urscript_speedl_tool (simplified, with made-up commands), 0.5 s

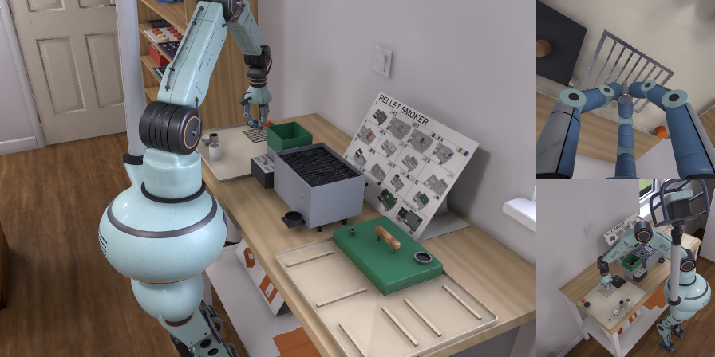R -37 692 1599, 1 100 1, -41 -1 91, 10, tips 0 -13 146, 11 6 146, -11 6 146. Base. Camera 786, 0 50 87, 100 1 0

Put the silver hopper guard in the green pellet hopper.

speedl(in_tool([0.004, -0.110, -0.202, 0.00, 0.00, 0.00]), a=5)
rq_move(238)
set_thumb([0.000, 0.009, -0.007])
set_index([-0.012, -0.006, -0.010])
set_middle([0.012, -0.006, -0.010])
set_base([0.000, 0.000, 0.000])
